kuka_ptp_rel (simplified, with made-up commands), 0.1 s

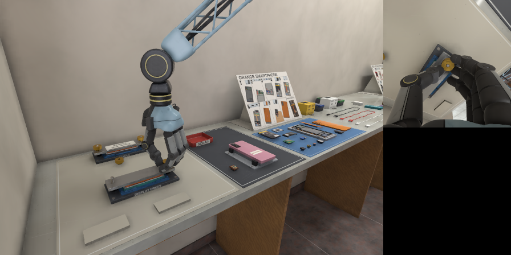R joints 36 64 51 101 -65 50 -155, 731 -1 59, 0 0 -100, -93 -36 0, 14, tips 0 -19 174, 30 15 177, 0 19 178, -30 11 175. Torso joints 645. Base. Camera 278 323 358, 68 -66 -33, -70 -71 -1

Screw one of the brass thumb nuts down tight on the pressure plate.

PTP_REL {A1 -0.90, A2 -0.75, A3 -1.43, A4 -0.30, A5 1.51, A6 -1.05, A7 7.85}
GRIP(0.0)
SET_index({index_x 0.0, index_y -2.0, index_z -0.5})
SET_middle({middle_x 0.0, middle_y -2.8, middle_z 0.6})
SET_ring({ring_x 0.0, ring_y -1.3, ring_z 0.0})
